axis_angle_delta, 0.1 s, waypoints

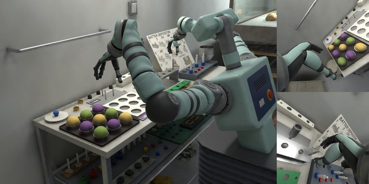R 613 -313 192, -3 -6 -100, 95 -30 -1, 45, tips 13 11 104, 20 68 105, 6 69 106. L 419 421 272, 0 0 -100, -100 -9 0, 81, tips 13 10 103, 18 -89 104, 3 -90 105. Base. Camera -279 1090 592, 60 -71 -37, -77 -63 -4

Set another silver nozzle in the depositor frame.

right position: -0.4 -7.2 -0.8; rotation: -0.11 0.04 -0.99 9.1; thumb: 0.0 0.0 0.0; index: 0.1 0.0 0.0; middle: 0.0 0.0 0.0
left position: 0.0 0.0 0.0; rotation: -0.32 -0.75 -0.58 0.3
base: 0.0 0.0 0.0
